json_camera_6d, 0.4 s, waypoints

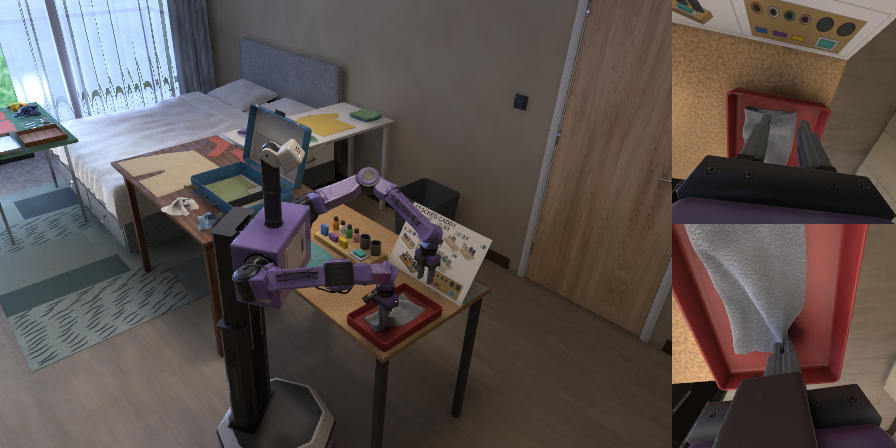R 181 359 1990, 0 86 51, 72 36 -60, 4. L 357 216 2091, -1 86 51, 64 39 -66, 38. Base. Camera 2207, 1 -86 -51
{"right": {"position": [0.181, 0.359, 1.990], "rotation": [0.696, -0.361, 0.620, 0.718, 0.355, -0.599], "gripper": 0.004}, "left": {"position": [0.357, 0.216, 2.091], "rotation": [0.764, -0.323, 0.558, 0.645, 0.391, -0.657], "gripper": 0.038}, "base": [0.000, 0.000, 0.000]}

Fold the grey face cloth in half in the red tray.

{"right": {"position": [0.178, 0.356, 1.990], "rotation": [0.707, -0.355, 0.612, 0.707, 0.362, -0.607], "gripper": 0.001}, "left": {"position": [0.357, 0.216, 2.091], "rotation": [0.764, -0.322, 0.559, 0.645, 0.392, -0.656], "gripper": 0.038}, "base": [0.000, 0.000, 0.000]}
